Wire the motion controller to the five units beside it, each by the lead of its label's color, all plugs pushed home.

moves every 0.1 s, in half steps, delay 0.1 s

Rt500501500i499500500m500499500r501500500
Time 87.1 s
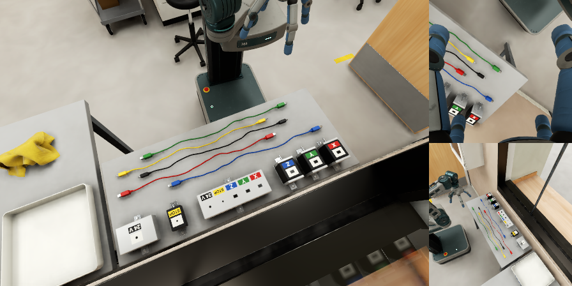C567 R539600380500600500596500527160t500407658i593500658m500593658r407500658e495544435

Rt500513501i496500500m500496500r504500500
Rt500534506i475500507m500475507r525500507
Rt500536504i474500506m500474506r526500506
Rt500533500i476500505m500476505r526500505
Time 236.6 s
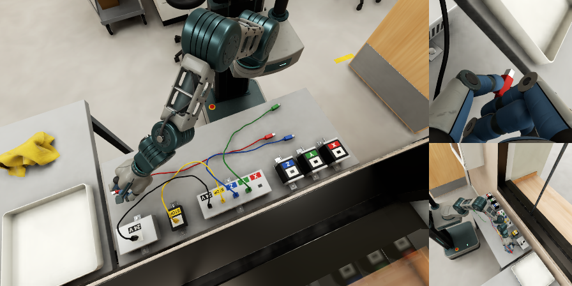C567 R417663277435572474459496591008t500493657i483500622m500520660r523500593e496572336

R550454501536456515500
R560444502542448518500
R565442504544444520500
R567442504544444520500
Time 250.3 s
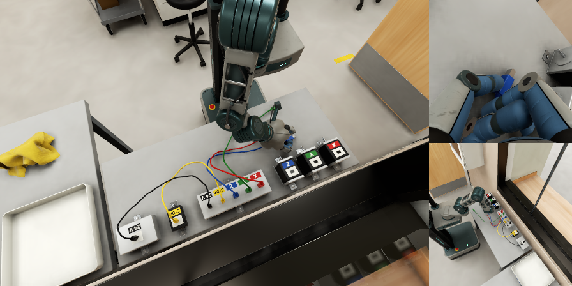C567 R561674326566572521530500405008t500493657i483500622m500520659r523500593e513563336

R502496500
R502490500
R502478500
R500470500
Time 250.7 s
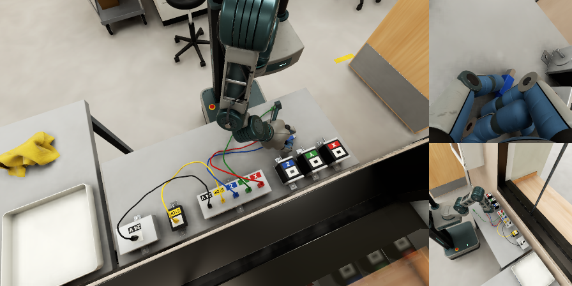C567 R562673326566572521530500405008t500493658i483500622m500520659r523500593e513561337

R500468500
R500468500
R500474500
R500482500
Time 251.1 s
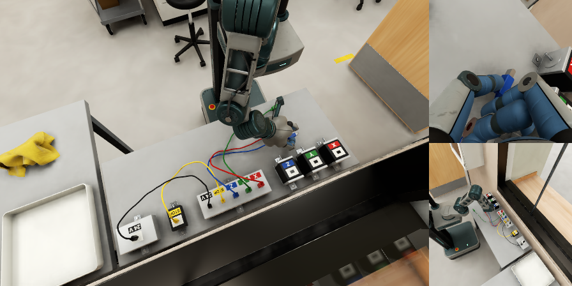C567 R562667325566572521530500405008t500493658i483500622m500520659r523500593e514558341

R500492500
hold
hold
R500492498497500506500
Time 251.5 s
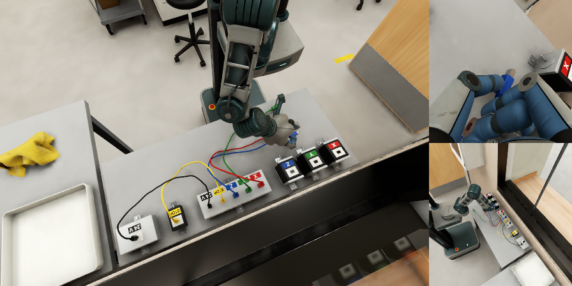C567 R562664326566572521530500405008t500493658i483500622m500520659r523500593e515557343

R502480496491500515500
R504464496485500530500
R503452492480500544500
R507438487473498557500
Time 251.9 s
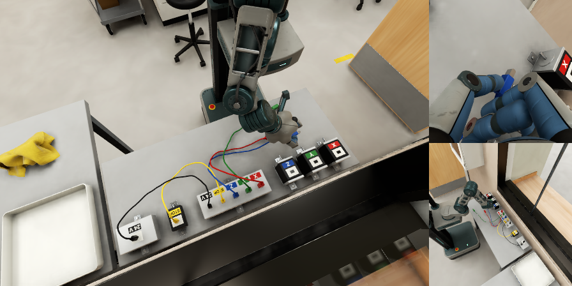C567 R561661325558580516530498405008t500493658i483500622m500520659r523500593e521550351

R508432483468496567500
R506434477467496573500
R505442471467498573500
R503454464469498573500
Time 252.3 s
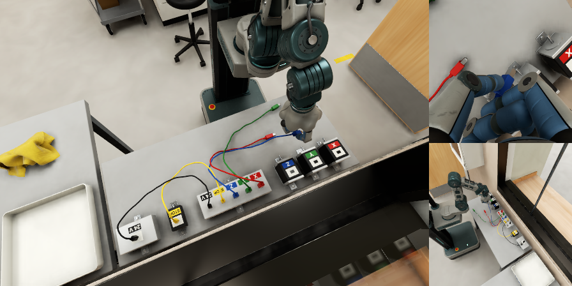C567 R561648321516599497535492407008t500493658i483500622m500520659r523500593e539543380

R500464458469498575500
R498476452471498573500
R497488446472498569500
R498502440475498557500
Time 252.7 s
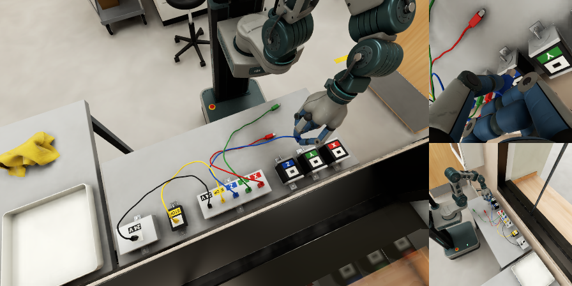C567 R560640311467591476540491409008t500493658i483500622m500520659r523500593e556543380

R500516438480498544500
R499530442489498531500
R501538448494498519500
R502538462495500509500
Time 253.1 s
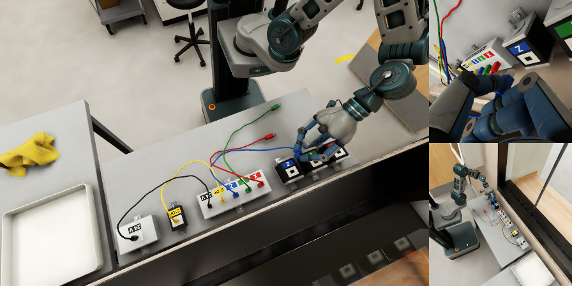C567 R558642299441573465544493410008t500493658i483500622m500520659r523500593e576550365

R502534476496500504500
R501524488
R501516494
hold
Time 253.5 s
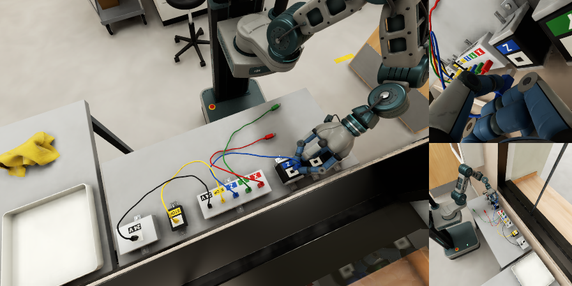C567 R559649293438569464544493411008t500493658i483500622m500520659r523500593e582556358

hold
hold
R500506500
R500514500500498500500
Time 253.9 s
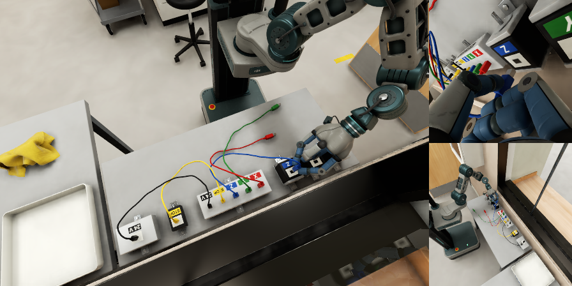C567 R559650293438569463544492411008t500493658i483500622m500520659r523500593e582556357

R500516500
R500512500
R500508500
R500506500500500502500
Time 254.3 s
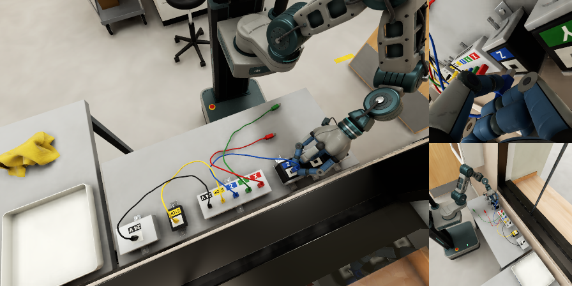C567 R559653292438569463545492411008t500493658i483500622m500520659r523500593e583557357

R500508500
R500510500
R500508500
hold
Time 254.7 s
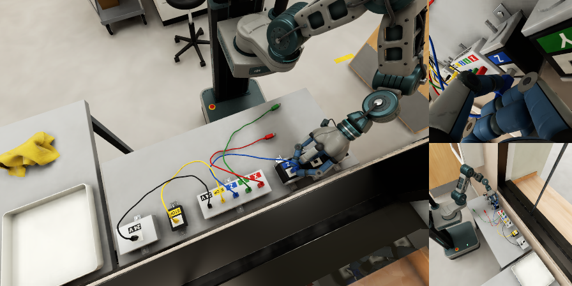C567 R559655292437569463545493411008t500493657i483500622m500520659r523500593e584558356

hold
R498506500
R498510500
R498512500
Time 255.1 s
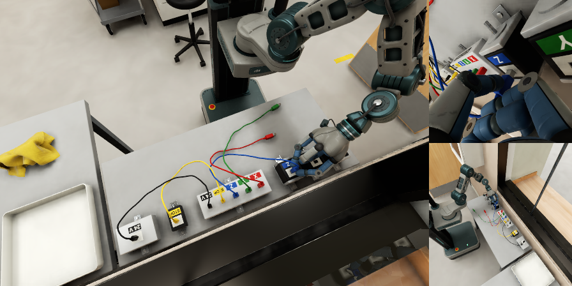C567 R559655293438568463545492411008t500493657i483500622m500520659r523500593e584559355

R498516500
R496518498
R496516498
R494520499
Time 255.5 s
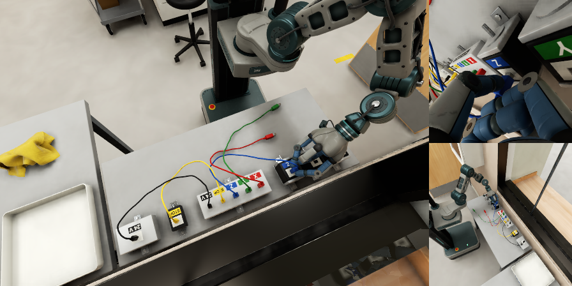C567 R559656293437568462545492411007t500494657i483500622m500520659r523500593e585559355

R494522499
R494522499
R496516498
R496512498
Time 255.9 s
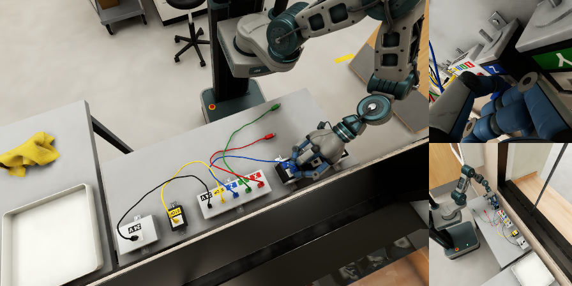C567 R558659293437568462545492411007t500495657i483500622m500522659r523500593e586561353

hold
hold
hold
R498506498
R498504500
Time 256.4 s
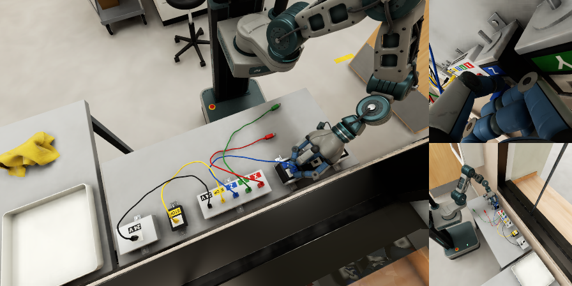C567 R558659293438568462545492411007t500495657i483500622m500522659r523500593e586561353

hold
R500502500
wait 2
Rt500488499m500508499
hold
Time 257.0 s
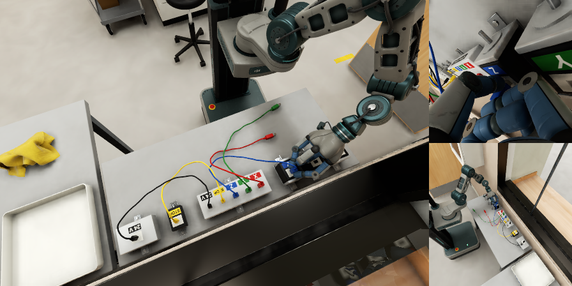C567 R558659293438569463545493411009t500494656i483500622m500522659r523500593e585561353

Rt500488498m500508499
R498500500t500484500m500503498
Rt500481502m500498499
Rt500488504m500496500
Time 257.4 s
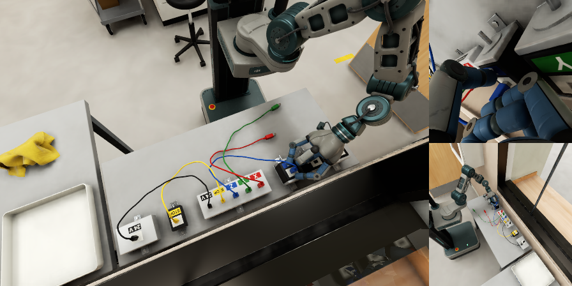C567 R558660293438569463545493411032t500478654i483500622m500529657r523500593e586561353

Rt500493506m500496500
Rt500503505
Rt500508504
Rt500509502
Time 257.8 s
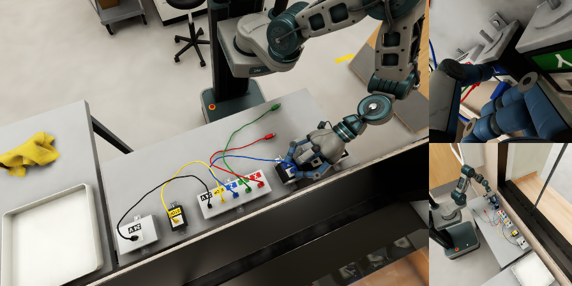C567 R559659293437568463545493411032t500474659i483500622m500525657r523500593e586560354

Rt500509499m500499500
Rt500506496m500498500
R502508496t500498495m500497500
R505504489502502498500t500488497m500496500
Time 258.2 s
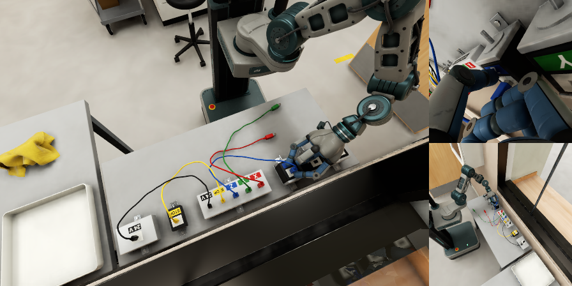C567 R558659293437568463545493411022t500484658i483500622m500525658r523500593e586561353

R509500485506506497500t500488497
R505494486508508497500t500486498m500500499
R501488490506508499500t500495501m500502500
R499476494506508499500t500501503
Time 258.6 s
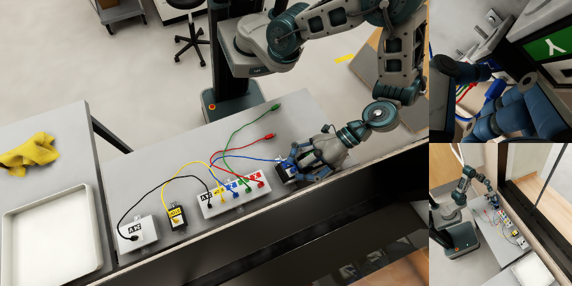C567 R559659290437571469541497409034t500469654i483500622m500522657r523500593e585562351

R500470498506506499500t500505503
R496470498504506500500t500505501m500501500
R498476498502504500500m500504500
R500486498m500506501
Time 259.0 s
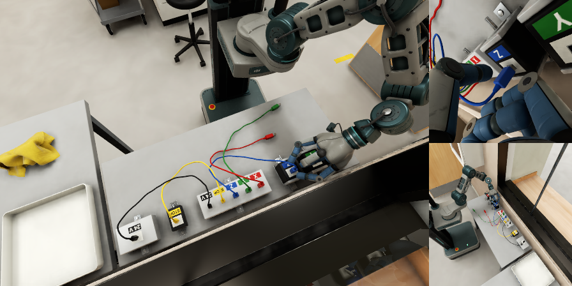C567 R559653290435572474537500407029t500473657i483500622m500522657r523500593e584561351

Rm500509501
R502498496m500510502
Rm500511502
Rt500510500m500506502
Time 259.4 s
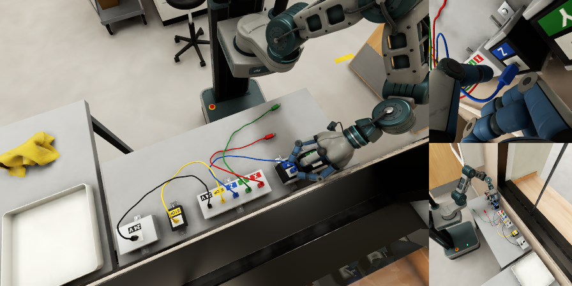C567 R558652291435572475537501407032t500474657i483500622m500525657r523500593e583560352

Rt500514501m500492501
Rt500512500
hold
Rt500504499
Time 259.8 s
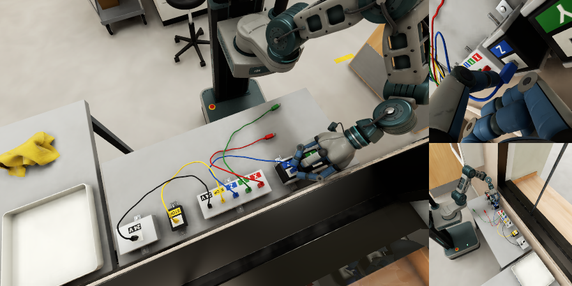C567 R559652290435572474537500407013t500487658i483500622m500519658r523500593e583561352

Rt500504499
Rt500505499m500499500
hold
Rt500503499
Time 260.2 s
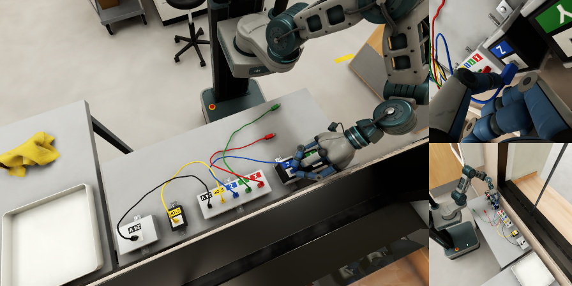C567 R559652290435572475537500407008t500490658i483500622m500517658r523500593e583561352

Rt500501499
Rt500499499
Rt500498499
Rt500497499
Rt500498500
R500504500t500499501
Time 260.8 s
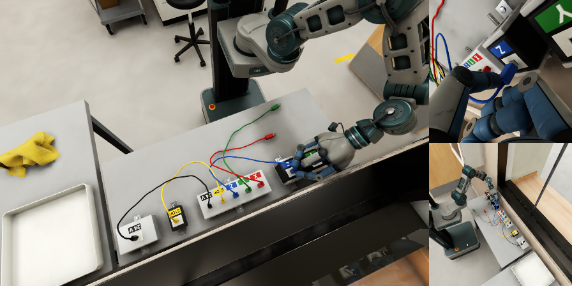C567 R559652290435572474537500407011t500487657i483500622m500517658r523500593e583561352

R500508500t500501501
R500510500t500502501
R500510500t500504500
R500510500t500506499
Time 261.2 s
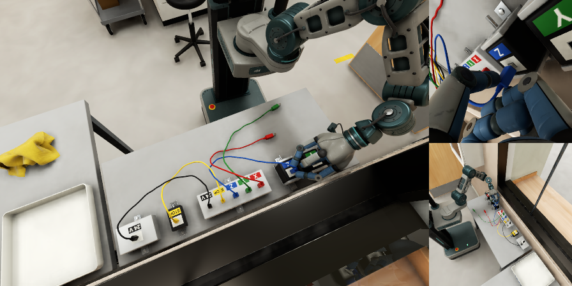C567 R559653290435572475537500407011t500486659i483500622m500517658r523500593e584561351

R500512500t500508498m500497500
R500512498t500509496m500496500
R500510496t500508495m500494499
R500508496t500507493
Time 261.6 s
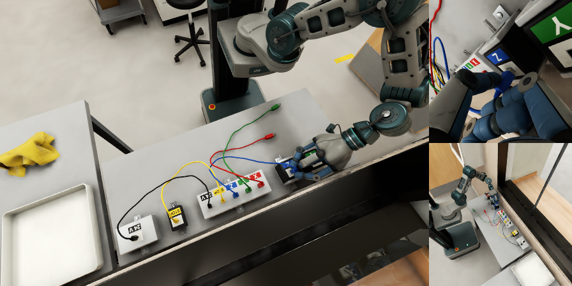C567 R559655290435572475536500407009t500489658i483500622m500518660r523500593e584562350

R502508496t500506493m500493499
Rt500505494
hold
hold
